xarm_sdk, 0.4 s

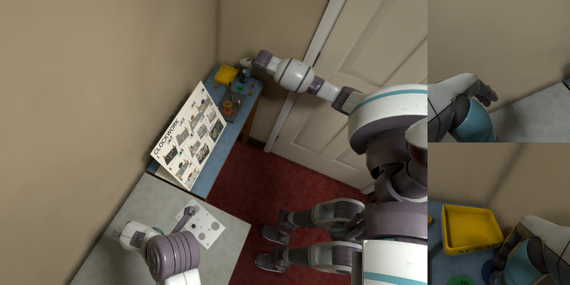R 500 -767 825, 1 -1 -100, 60 -80 1, 2, tips 21 40 153, 25 71 155, 9 55 79. L 596 248 1149, 0 0 -100, -100 0 0, 119, tips 21 14 152, 30 -130 154, 6 -130 154. Base. Camera 403 280 1897, 12 -47 -88, -96 -28 2
right.set_servo_cartesian([500.1, -767.2, 825.4, 179.5, -0.1, 37.1])
right.set_gripper_position(14)
right.move_thumb(21.4, 40.5, 153.2)
right.move_index(24.8, 70.8, 154.9)
right.move_middle(8.7, 54.8, 78.9)
left.set_servo_cartesian([595.7, 248.2, 1148.9, -180.0, 0.1, -90.0])
left.set_gripper_position(850)
left.move_thumb(21.4, 13.6, 151.9)
left.move_index(29.9, -129.7, 153.6)
left.move_middle(5.8, -130.2, 154.5)
base.move(0.0, 0.0, 0.0)

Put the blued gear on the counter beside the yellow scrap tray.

right.set_servo_cartesian([499.7, -767.5, 822.8, 179.0, 0.3, 36.7])
right.set_gripper_position(0)
right.move_thumb(22.5, 49.7, 150.9)
right.move_index(25.4, 61.2, 151.8)
right.move_middle(8.7, 54.8, 78.8)
left.set_servo_cartesian([595.4, 248.6, 1148.8, -180.0, 0.0, -90.0])
left.move_thumb(21.4, 13.5, 151.9)
left.move_index(29.9, -129.6, 153.6)
left.move_middle(5.8, -130.1, 154.5)
base.move(0.0, 0.2, 0.0)
